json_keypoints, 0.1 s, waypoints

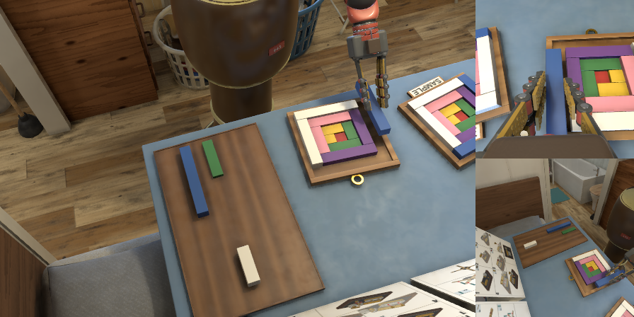R 536 54 85, 62 -31 -72, -45 -90 -1, 28. Camera 966 -683 1046, -46 30 -84, 62 78 -6
{"arm": {"points": [460.9, 90.5, 171.5, 546.6, 75.5, 85.4, 525.1, 32.2, 85.1]}}

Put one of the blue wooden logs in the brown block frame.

{"arm": {"points": [472.6, 81.1, 166.6, 556.5, 62.6, 80.4, 538.6, 26.3, 80.1]}}
